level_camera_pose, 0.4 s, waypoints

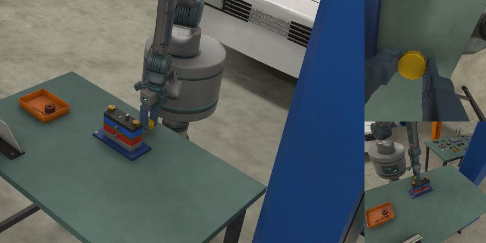R 29 1131 1643, 0 100 -1, 63 1 78, 37. Base. Camera 1170, 7 56 83, 99 -12 0
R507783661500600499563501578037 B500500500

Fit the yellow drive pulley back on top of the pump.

R504761657500600499563500578000
